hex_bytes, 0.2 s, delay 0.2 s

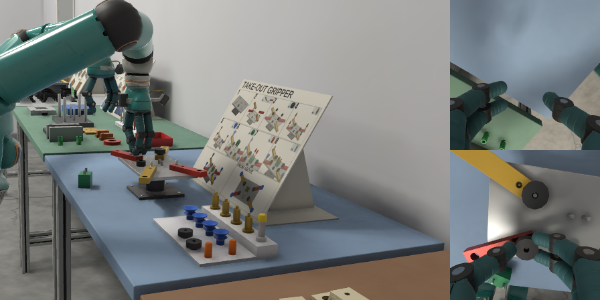R -203 268 1368, 0 100 0, 58 0 -81, 17, tips 0 -17 145, 12 16 146, -12 17 146. L -354 212 1670, 0 100 0, -57 0 -82, 41, tips 0 30 145, 12 -29 146, -12 -29 146. Base. Camera 1217, 1 19 98, 100 -5 0

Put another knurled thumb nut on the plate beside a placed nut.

8047FD7FB7FA7F97F7CE78007E0803800814802800815803800800800800800800AC5800800800800800800800800800800800800
